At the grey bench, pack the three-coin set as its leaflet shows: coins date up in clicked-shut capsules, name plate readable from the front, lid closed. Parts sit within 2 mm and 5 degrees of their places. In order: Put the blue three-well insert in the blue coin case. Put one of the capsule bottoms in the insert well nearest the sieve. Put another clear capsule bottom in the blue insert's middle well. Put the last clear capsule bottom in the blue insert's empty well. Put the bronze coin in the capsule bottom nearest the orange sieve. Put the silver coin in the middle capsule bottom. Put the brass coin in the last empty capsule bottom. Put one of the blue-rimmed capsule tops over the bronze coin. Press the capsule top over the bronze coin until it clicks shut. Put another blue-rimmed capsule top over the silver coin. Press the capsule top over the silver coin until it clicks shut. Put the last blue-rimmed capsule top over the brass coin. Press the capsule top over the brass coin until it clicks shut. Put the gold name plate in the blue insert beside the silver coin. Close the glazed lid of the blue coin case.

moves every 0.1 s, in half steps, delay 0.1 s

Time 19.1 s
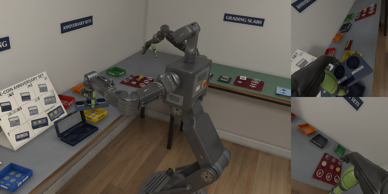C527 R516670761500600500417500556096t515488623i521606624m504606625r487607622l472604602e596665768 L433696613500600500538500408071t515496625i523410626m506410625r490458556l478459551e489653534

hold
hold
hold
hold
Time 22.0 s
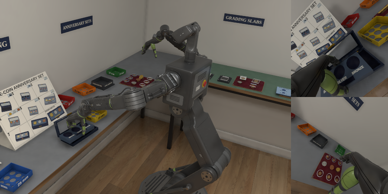C527 R515669760500600500417500555096t515488623i521606624m504606625r487607622l472604602e595664768 L419724582501600498585498447071t515496625i523410626m506410625r490458556l478459551e496646530

L511498541
L513502542
L509506527500498500500t501479499i500510501m499512499r500499500
L506504514
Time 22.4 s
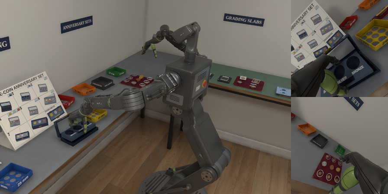C527 R515669760500600500417500555096t515488623i521606624m504606625r487607622l472604602e595664768 L420725588501600498585498447071t515496625i523410626m506410625r490458556l478459551e494648531

L505502504
L503504499
L503508499
L502510501
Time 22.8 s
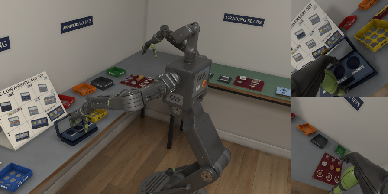C527 R515669760500600500417500555096t515488623i521606624m504606625r487607622l472604602e595664768 L420726590501600498585498448071t515496625i524410626m506410625r490457556l478459551e493649531

L502506501
L503502499
hold
hold
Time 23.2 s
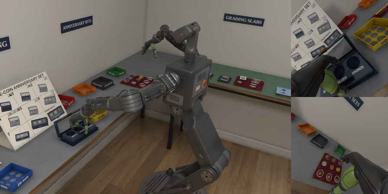C527 R515669760500600500417500555096t515488623i521606624m504606625r487607622l472604602e595664768 L420728590501600498585498448071t515496625i524410626m506410625r490457556l478459551e493649532

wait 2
L504496500t500489500i500505500m500506500
Lt500499500i500500501m500501500
Lt500502500i500498500m500498500
L503494499
L503486499
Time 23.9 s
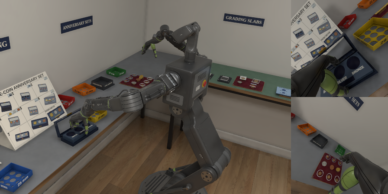C527 R515669760500600500417500555096t515488623i521606624m504606625r487607622l472604602e595664768 L421728590501600498585499448073t515497624i524409627m506409626r490457556l478459551e493649531

L505474498
L515464492t500501500m500499500r500500501l500500501
L529456492i500501500r500501502l500501503
L542446509i500500499r500502506l501503504
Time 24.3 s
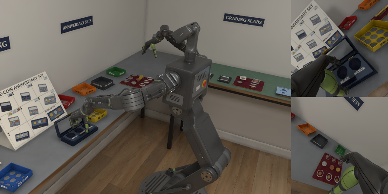C527 R515670760500600500417500555096t515488623i521606624m504606625r487607622l472604602e595664768 L422724589501600498585498448075t515498625i524408626m506408626r490457556l478459551e495646531

L551438531r500501504l501502505
L552442554500502500500l500501503
L549446568i500499500r500500502l500500502e502508496
L548450574503504499500l500500502
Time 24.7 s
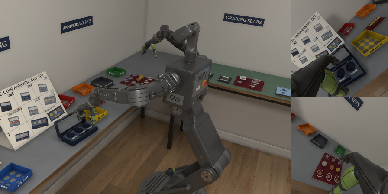C527 R515669760500600500417500555096t515488623i521606624m504606625r487607622l472604602e595664768 L431712594500600498585499447076t515499625i524408625m506407626r490459561l479461556e500640529

L547450574r500500502
L548452572r500500502l500500502
L549450573500502500500
L549450573502504501500r500500502l500500502
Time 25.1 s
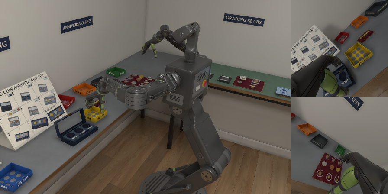C527 R515669760500600500417500555096t515488623i521606624m504606625r487607622l472604602e595664768 L441702610500600499584499446077t515499625i524407625m506407626r490459563l478461558e497645530

L548452572
L546452571501502498500r500501501
L544456566501502498500r500501501
L536464550500502500500
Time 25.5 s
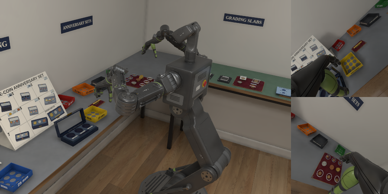C527 R515669760500600500417500555096t515488623i521606624m504606625r487607622l472604602e595664768 L451692626500600500583500444077t515499625i524407625m506407626r490459565l478461560e485656537

L526474535
L514486518
hold
hold
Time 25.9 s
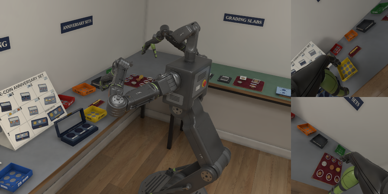C527 R515670760500600500417500555096t515488623i521606624m504606625r487607622l472604602e595664768 L456686634500600500583500444077t515499625i524407625m506407626r490460566l478461560e475664547

hold
hold
hold
hold
hold
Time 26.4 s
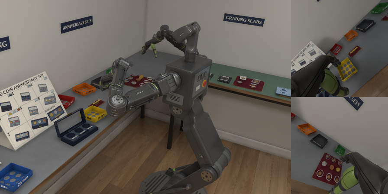C527 R515670760500600500417500555096t515488623i521606624m504606625r487607622l472604602e595664768 L456687634500600500583500444077t515499625i524407625m506407626r490460566l478461560e475664548

L501500498
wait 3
Rm500499500
Ri498500500m500485500r500492501l500499501
Ri496500500m500453485r500462496l502480507
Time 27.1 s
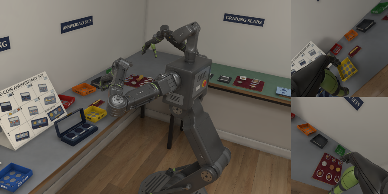C527 R515670760500600500417500555096t515488623i521606624m504606625r487607622l472604602e595664768 L456687634500600500583500444077t515499625i524407625m506407625r490460566l478461560e475664547

Ri495500500m501444465r502437471l505448499
Rm502456453r502445450l507437472
Ri498500500m502481463r502471450l505457452
Rr501494471
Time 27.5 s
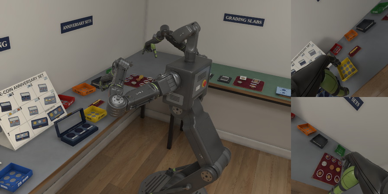C527 R515670760500600500417500555072t515488623i516604624m505546586r489541585l478544591e595664768 L456687634500600500583500444077t515499625i524407625m506407626r490460566l478461560e475664547

Rl500500480
Rr501501497
R503510508t500511501i499489501m500500499l501500498
R507532523
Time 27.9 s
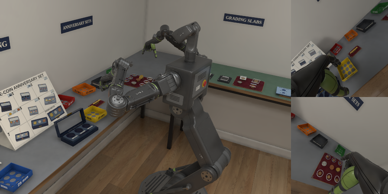C527 R515670760500600500417500555072t515488623i516605624m506544575r490540567l478539560e595664768 L456687634500600500583500444077t515499625i524407625m506407625r490460566l478461560e475664547

R509556540500504500500t500513501i500487501
R511574554500508500500t500510497i500487490
R514584562502512501500t500511491i500487486
R513586564501514503500t500511486i500496492
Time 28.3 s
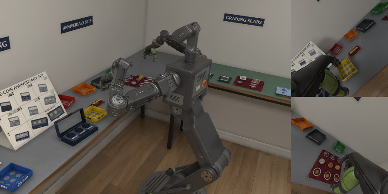C527 R517683769501600500419501559045t515504623i515585621m506544574r491541566l479539560e603668767 L456687634500600500583500444077t515499625i524407625m506407626r490460566l478461560e475664547

R512586563501514503500t500502494i500498493
R512584563502516501500t500503493
R512584562502516501500t500504499i501493497m500500499r500500499l500500499
R512586562502514501500t500503496i500499499m500499500r499500500
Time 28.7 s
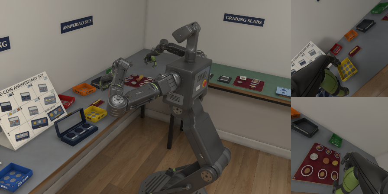C527 R519702783500600500426500567036t516512613i515580611m506544574r491541566l479539560e611672765 L456687634500600500583500444077t515499625i524407625m506407626r490460566l478461560e475664547

R513586560502512501500m500500501
R512584557502510501500t500499498m500500501
R509576542502506501500
R504560520
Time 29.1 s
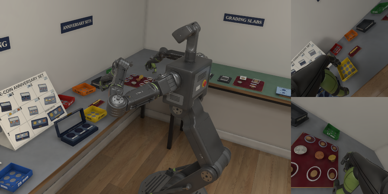C527 R521721796500600501432499573033t515514610i515580611m506544575r490540566l479539559e614676764 L456687634500600500583500444077t515499625i524407625m506407625r490460566l478461560e475664547

R502540505
R501524498
R501510498500502500500
R501502498
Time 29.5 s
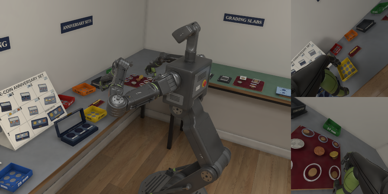C527 R521729798499600501432499573033t515513610i515580611m506544575r490540566l479539559e614679763 L456687634500600500583500444077t515499625i524407625m506407626r490460566l478461560e475664547

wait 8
R501496498
hold
hold
R501496498
hold
R502500496
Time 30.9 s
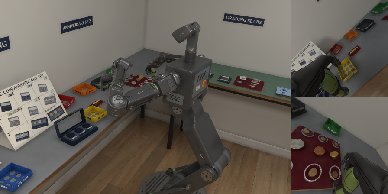C527 R521729797499600501432499574033t515513610i515580611m506544575r490540566l479539559e614679763 L456687634500600500583500444077t515499625i524407625m506407625r490460566l478461560e475664547

R503510495
R502524492
R501530494
R501530498
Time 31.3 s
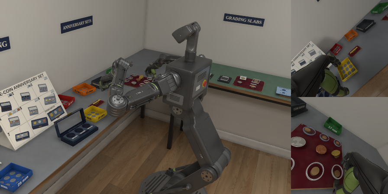C527 R521733796499600501432499574033t515513610i515580611m506544575r490540566l479539559e614680762 L456687634500600500583500444077t515499625i524407625m506407626r490460566l478461560e475664547

R500522500
R501516498
R501510498
R503506499
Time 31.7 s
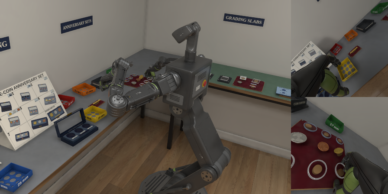C527 R521737797499600501432499574033t515513609i515580611m506544575r490540566l479539559e613682762 L456687634500600500583500444077t515499625i524407625m506407625r490460566l478461560e475664547

Ri500501500
R503506499500498500500
L502498501
hold
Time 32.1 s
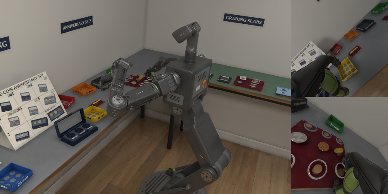C527 R521737796499600501432499573033t515514609i515580610m506544575r490540566l479539559e613682762 L456687634500600500583500444077t515499625i524407625m506407626r490460566l478461560e475664547

hold
hold
R503508499
Rt499499501
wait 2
R503492499
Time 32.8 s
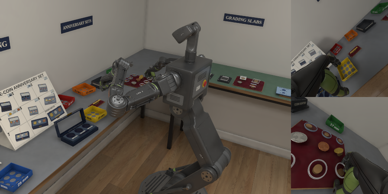C527 R521737796499600501432499573033t515514609i515580610m506544575r490540566l479539559e613682762 L456687634500600500583500444077t515499625i524407625m506407626r490460566l478461560e475664548

R503476499
R500474500
R501484498
Rt501500500
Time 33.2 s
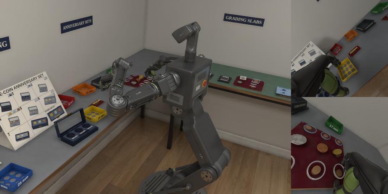C527 R521734797499600501432499573034t515513610i515581611m506544575r490540566l479539559e614681762 L456687634500600500583500444077t515499625i524407625m506407625r490460566l478461560e475664548

hold
Rt501505497i501494497
Rt501505499i500499500
Rt500503500i500497500m500500498r500500499l500500499
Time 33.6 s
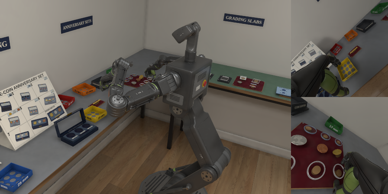C527 R521734796499600501432499573033t516514609i515580610m506544575r490540566l479539559e614681762 L456687634500600500583500444077t515499625i524407625m506407625r490460566l478461560e475664547

Rt501503499i501497499m500500499r501500500l500500501
Rt500502498i501492498
Ri501496498m500500501r500500501
Rt500503499i500496499
